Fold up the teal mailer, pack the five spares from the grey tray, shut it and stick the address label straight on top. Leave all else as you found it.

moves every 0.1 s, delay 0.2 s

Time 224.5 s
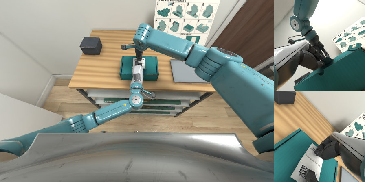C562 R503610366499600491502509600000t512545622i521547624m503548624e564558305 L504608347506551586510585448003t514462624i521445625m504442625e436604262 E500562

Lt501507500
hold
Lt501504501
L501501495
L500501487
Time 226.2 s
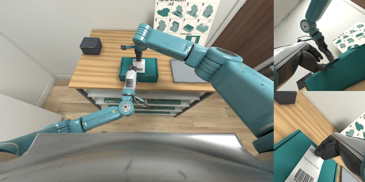C562 R502610366499600490502510600000t512545623i521546623m503548623e563558305 L494606337513551585502585448019t516472625i521438625m504438625e424604257 E500562

L444489500501517505500
L456492500501513504500
L479496501
hold
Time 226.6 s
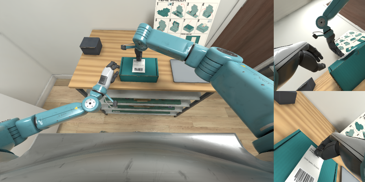C562 R502610366499600490502510600000t512545623i521546623m503548623e564558305 L470601336530551580483586451016t515469625i521438625m504438625e390587254 E500562

L500501502500500500500
hold
hold
R502499489500501499500
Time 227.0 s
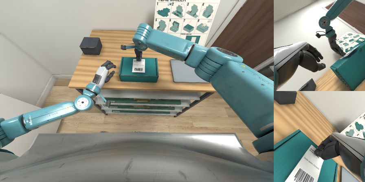C562 R502610366499600490502510600000t512545623i521546623m503548623e564558305 L468600336532552579481586452016t515469625i521438625m504438625e385581252 E500562

R502489479502501499500
R500488477508501500500i498483491
R500494479512501500500e516503497
R500504485509500499500t507525487i498483491 L500500500
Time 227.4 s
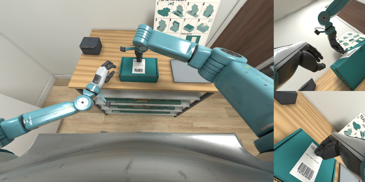C562 R503607360500600493503507600000t512546622i521547624m502549624e567559304 L468601336532552579481586452016t515469625i521438625m504438625e385581252 E500562

R500508492t507523487i498484491m502492496
R500511496501500500500t506523488i498484492
R500510497
R500506499t506519491i498487494m503494497
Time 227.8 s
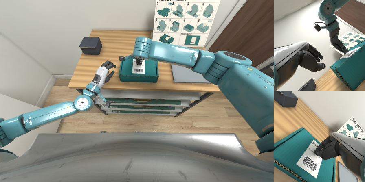C562 R502609355500600504503496600000t512547622i521547624m502549624e571560303 L468600336532552579481586452016t515469625i521438625m504438625e385581252 E500562

R500504499t504511495i500492497m502497499
Rt503503498i500498499m501500500
Rt503513494i498492496m500496498
Rt504519491i497489494m501494497
